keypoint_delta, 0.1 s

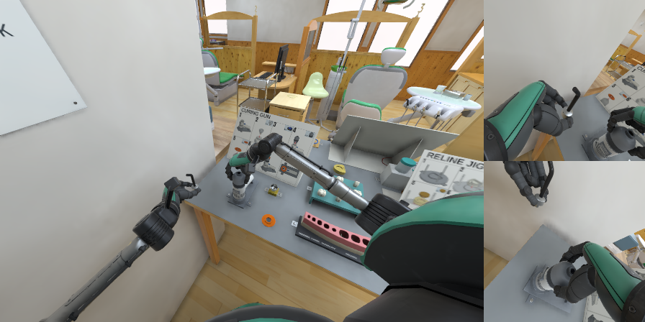R -11 473 440, 1 100 1, -89 0 45, 44, tips 13 16 124, 24 74 125, 6 76 125, -10 42 56, -22 42 51. L -163 433 360, 50 57 65, 79 1 -62, 9, tips 15 -31 124, 15 -65 125, 7 -45 65, -10 -42 58, -22 -41 53. Base. Head -20 40. Camera 612, 0 65 76, 100 0 0

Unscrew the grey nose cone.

R502500503490501525506501471t504536489i498483496m499483495r500500500l500500500 L500500500493500507507501495t500493499i501506499m500500500r500500500l500500500 B500500500
